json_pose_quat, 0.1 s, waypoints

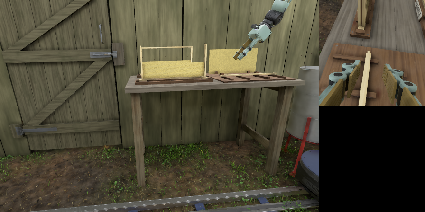R 447 -575 964, 63 -17 -75, -25 -97 1, 50. Base. Camera 1434 490 1007, -31 -90 -30, -94 33 -3
{"arm": {"position": [0.447, -0.575, 0.964], "rotation": [0.049, 0.929, -0.116, 0.348], "gripper": 0.050}, "base": [0.000, 0.000, 0.000]}

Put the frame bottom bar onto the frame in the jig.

{"arm": {"position": [0.399, -0.555, 0.934], "rotation": [0.047, 0.935, -0.114, 0.333]}, "base": [0.001, 0.000, 0.000]}
